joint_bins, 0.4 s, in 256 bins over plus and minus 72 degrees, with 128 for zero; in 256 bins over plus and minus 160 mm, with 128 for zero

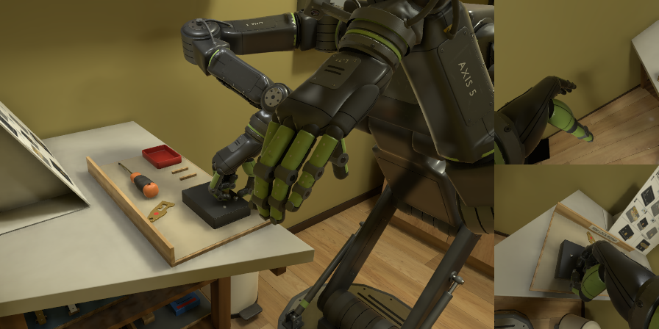R joints 85 31 -108 124 -138 92 -63, 417 -100 34, -1 0 -100, 95 -30 -1, 4, tips 18 33 106, 18 61 108, 6 43 71, -10 40 62, -22 40 56. L joints 63 22 -18 98 31 -115 22, 558 226 265, 0 0 -100, -100 0 0, 96, tips 15 12 123, 21 -106 124, 4 -106 125, -13 -107 122, -28 -104 102. Torso joints 398. Base. Camera 833 482 470, -55 -71 -44, -80 60 2

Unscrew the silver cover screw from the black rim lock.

134 111 125 112 158 145 174 11 128 128 128 128 128 128 128 128 129 128 129 129 129 127 131 128 128 128 128 128 128 128 255 128 128 128 128 128 128 128 128 128 128 128 128 128 128 128 128 128 128 128
